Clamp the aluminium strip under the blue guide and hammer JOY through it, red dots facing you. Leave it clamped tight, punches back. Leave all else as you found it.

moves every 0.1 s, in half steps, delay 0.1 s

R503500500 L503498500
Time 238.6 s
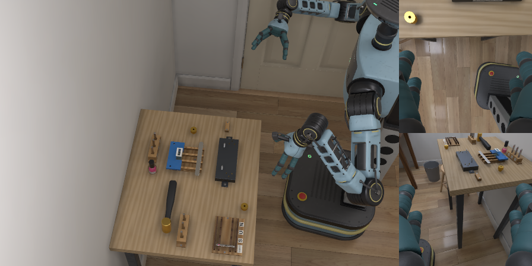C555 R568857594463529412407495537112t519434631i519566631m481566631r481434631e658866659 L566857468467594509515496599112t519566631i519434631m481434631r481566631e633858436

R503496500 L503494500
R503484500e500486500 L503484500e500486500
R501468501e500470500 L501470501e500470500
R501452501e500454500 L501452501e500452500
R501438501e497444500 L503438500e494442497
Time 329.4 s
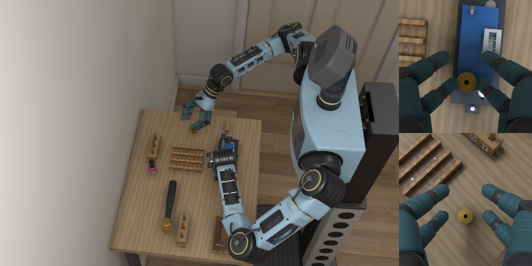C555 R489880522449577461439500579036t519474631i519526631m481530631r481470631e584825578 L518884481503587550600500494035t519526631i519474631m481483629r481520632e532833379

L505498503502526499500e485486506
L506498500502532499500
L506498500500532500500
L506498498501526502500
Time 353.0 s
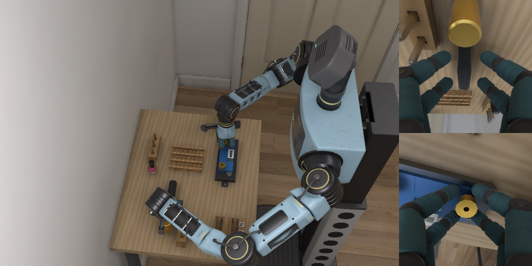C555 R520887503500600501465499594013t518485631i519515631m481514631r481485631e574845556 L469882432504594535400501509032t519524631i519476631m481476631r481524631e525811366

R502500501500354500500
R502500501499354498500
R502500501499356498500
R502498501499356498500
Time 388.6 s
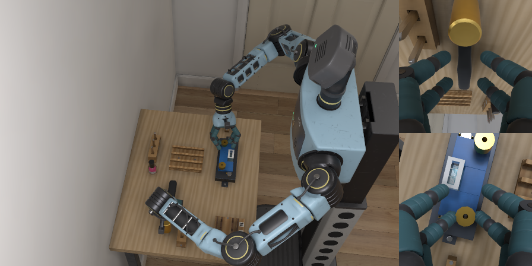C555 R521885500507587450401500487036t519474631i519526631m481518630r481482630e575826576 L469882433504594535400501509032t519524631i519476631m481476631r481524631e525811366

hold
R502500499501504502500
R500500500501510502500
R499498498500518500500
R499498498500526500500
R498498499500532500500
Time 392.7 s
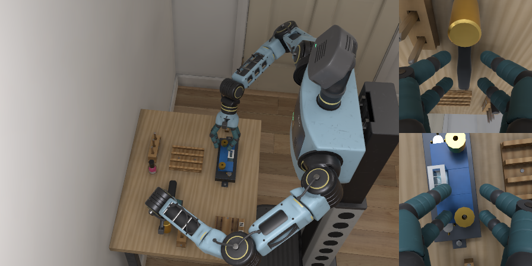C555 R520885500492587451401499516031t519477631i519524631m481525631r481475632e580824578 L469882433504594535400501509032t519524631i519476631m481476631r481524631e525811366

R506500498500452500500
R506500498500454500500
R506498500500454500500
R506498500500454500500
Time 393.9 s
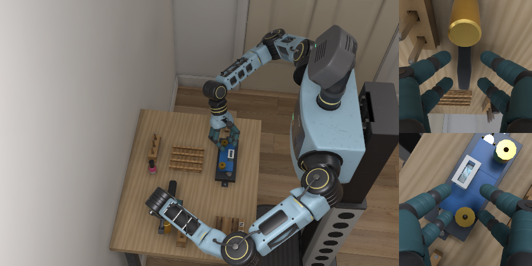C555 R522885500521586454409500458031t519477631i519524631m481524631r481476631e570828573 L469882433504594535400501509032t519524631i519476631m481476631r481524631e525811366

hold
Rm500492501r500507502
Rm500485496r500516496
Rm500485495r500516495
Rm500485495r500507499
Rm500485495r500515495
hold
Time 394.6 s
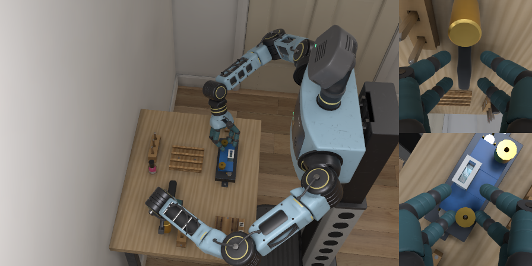C555 R522885500521586454409500458031t519477631i519524631m481518631r481481632e570828573 L469882433504594535400501509032t519524631i519476631m481476631r481524631e525811366

Rr500516494
hold
Rm500486494
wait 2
R501498502500504500500
R500498500500510500500
R500498500500522500500
R500498500500530500500
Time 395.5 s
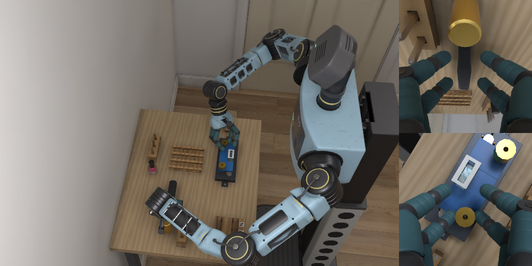C555 R522885500519586453407500462031t519477631i519524631m481518631r481481632e571828574 L469882433504594535400501509032t519524631i519476631m481476631r481524631e525811366

R498498501500538500500
R498498501500538500500
R498498501501532502500
R500498500501524502500
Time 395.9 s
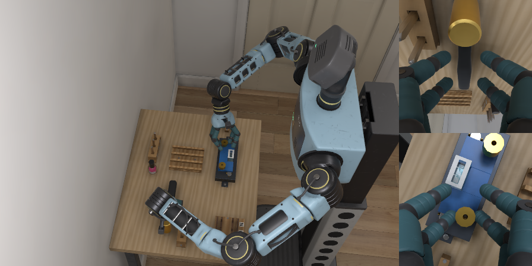C555 R521885500510586451402500480031t519477631i519524631m481518631r481481631e575826576 L469882433504594535400501509032t519524631i519476631m481476631r481524631e525811366

hold
hold
hold
hold
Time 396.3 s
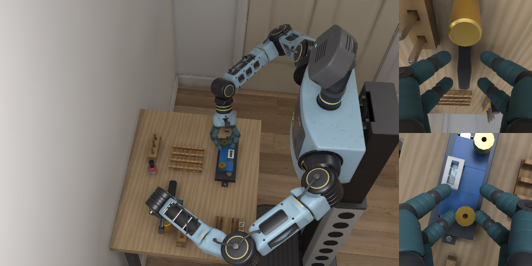C555 R521885500506586450401499487031t519477631i519524631m481518631r481482631e576826577 L469882433504594535400501509032t519524631i519476631m481476631r481524631e525811367

R501498498500504500500
R501498498500510500500
R499498498500518500500
R499498498500526500500
R500498500500532500500
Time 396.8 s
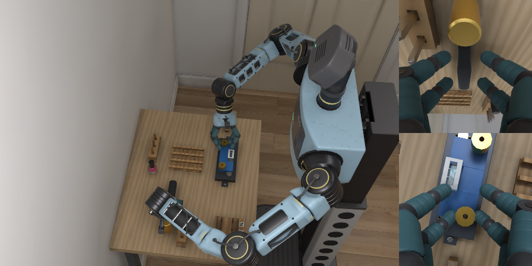C555 R521885500503586450400500493031t519477631i519524631m481518631r481482631e577825577 L469882433504594535400501509032t519524631i519476631m481476631r481524631e525811366

R498498499500532500500
R498498501500528500500
R500500500500520500500
hold
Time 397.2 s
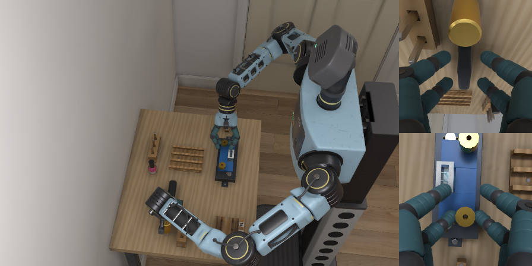C555 R520885500495586450401500510031t519477631i519524631m481518631r481481631e580824578 L469882433504594535400501509032t519524631i519476631m481476631r481524631e525811366

hold
hold
hold
R501498498500506500500
R499498498500510500500
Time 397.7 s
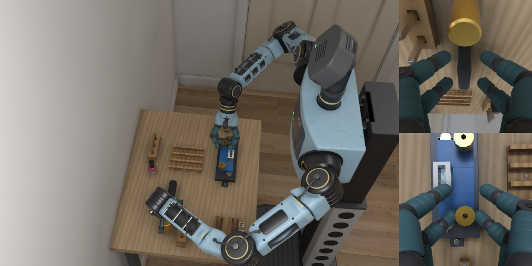C555 R520885500493586450401500514031t519477631i519524631m481518631r481482631e580824578 L469882433504594535400501509032t519524631i519476631m481476631r481524631e525811367

R499498498500518500500
R499500498501526502500e507492504
R498500499501532502500
R497498497500534500500
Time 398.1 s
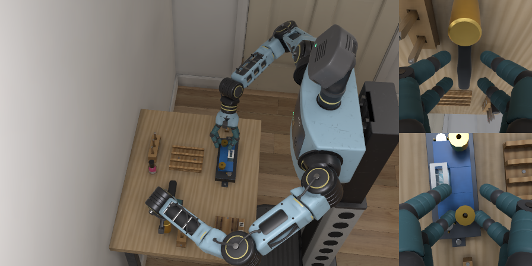C555 R520885501488587451403500523031t519477631i519524631m481518631r481482631e581823579 L469882433504594535400501509032t519524631i519476631m481476631r481524631e525811367

R497498497500528500500
R497498497500520500500
hold
hold
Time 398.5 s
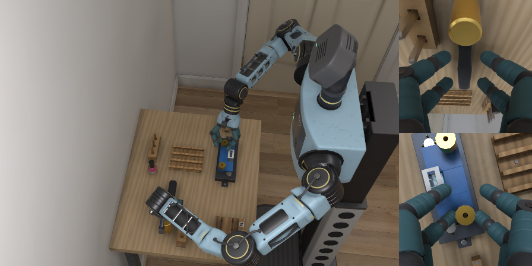C555 R520885501482587454407500537031t519477631i519524631m481518631r481482631e583823579 L469882433504594535400501509032t519524631i519476631m481476631r481524631e525811367

hold
hold
Rm500493498r500508498 L502490499t500503500i500497500m500497500r500504500
Rm500500499r500501500 L501482504
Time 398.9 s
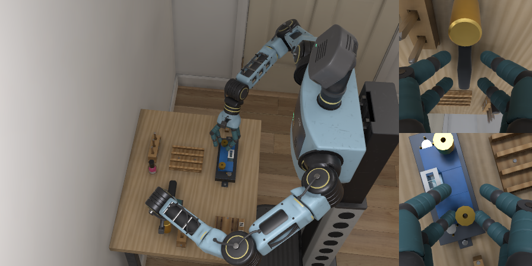C555 R519885501481587454408500538031t519477631i519524631m481518631r481481631e583823579 L469881433504594535400501509035t519526631i519475631m481475631r481525631e525811367

Rt500498500i500502500m500502500r500498500 L504470522r500503500
R499498498t500495500i500505500m500504500r500496500 L505470542
R502488499i500503500m500504500r500496499 L507490556
R500476500 L507516556
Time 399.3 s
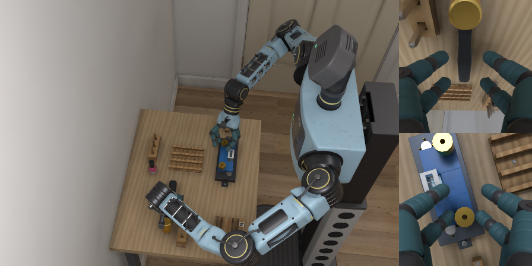C555 R519884500481587454408500539038t519473632i519527631m481521631r481477631e583823579 L469878438504594535400501509038t519527631i519473631m481473631r481527631e523810368

R494460500m500505500r500495500 L505530542500502500500e484510533
R478452496498496501500t500501500 L504530524
R447452494498492501500 L502518508
R414456488498488501500r500499500
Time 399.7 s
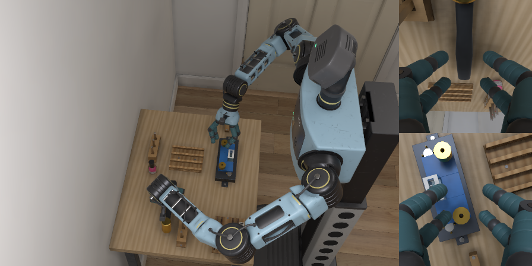C555 R516877500481586453407500537039t519472632i519527631m481526631r481473631e580822580 L470882444504594535401501510038t519527631i519473631m481473631r481527631e521812373

R386462485498486501500 L501502498
R374468485496486501500m500501501
R369474484496486501500
R369478484497486503500
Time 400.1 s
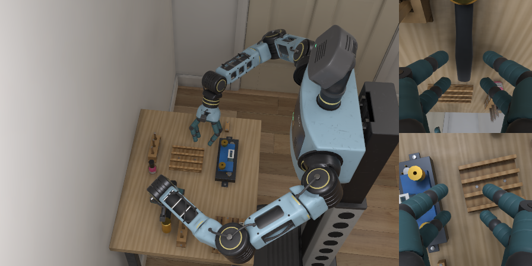C555 R496872498486586450404501529038t519473632i519527631m481527631r481473631e565829571 L470883443504594535401501510038t519527631i519473631m481473631r481527631e521812373

R369484484497486503500
R367488484497488503500
R367492484497488503500
R368498486497488503500
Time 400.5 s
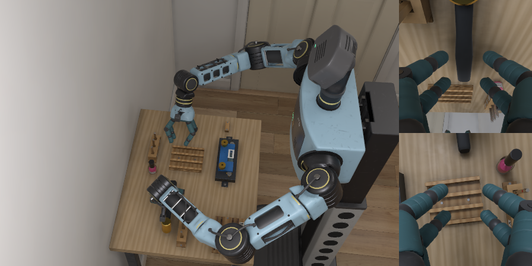C555 R474870495490584447402501521038t519473632i519527631m481527632r481473631e548830558 L470883443504594535401501510038t519527631i519473631m481473631r481527631e521812373

R376508486497488505500
R389516489497488505500
R421524491499490504500
R453526496
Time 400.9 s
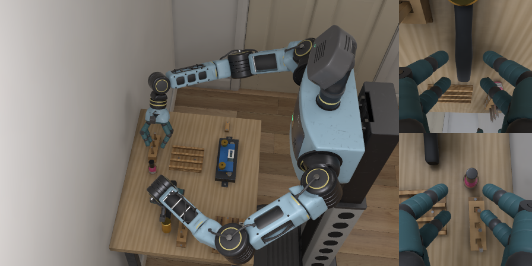C555 R454871493493583444401501513038t519473632i519527631m481527632r481473631e533824542 L470883443504594535401501510038t519527631i519473631m481473631r481527631e521812373

R479522499
R494512502501500502500 L504498501
R501504502501500502500
hold
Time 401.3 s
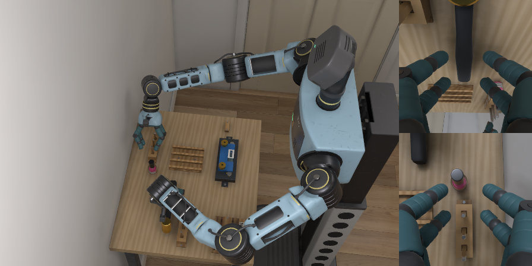C555 R451874493493583444401500512038t519473632i519527631m481527632r481473631e530822538 L470883443504594535401501510038t519527631i519473631m481473631r481527631e521812372

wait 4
R504498501 L502498501
hold
R504498501
R504498501
hold
hold
L503508503
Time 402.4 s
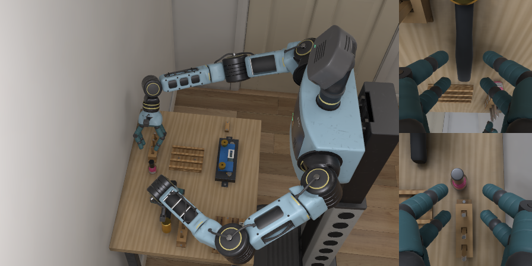C555 R452874493493583444401500512038t519473632i519527631m481527632r481473631e531823539 L470883443504594535401501510038t519527631i519473631m481473631r481527631e521812373

L505518505
L506532509499500502500
L506540509
L506544507
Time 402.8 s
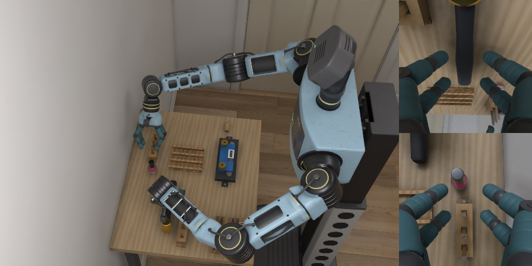C555 R452874493493583444401500512038t519473632i519527631m481527632r481473631e531823539 L470888445504594534401500510038t519527631i519473631m481473631r481527631e521814374

L505542505
L504536501
L504530501
L504518499
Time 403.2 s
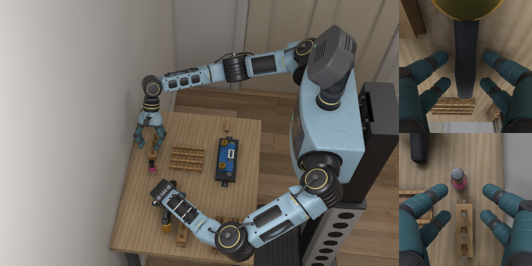C555 R452874493493583444401500512038t519473632i519527631m481527632r481473631e531823539 L471894445504594534401500510038t519527631i519473631m481473631r481527631e522817376

L502508499
hold
hold
Lm500509500r500493500
Lm500513498r500488499
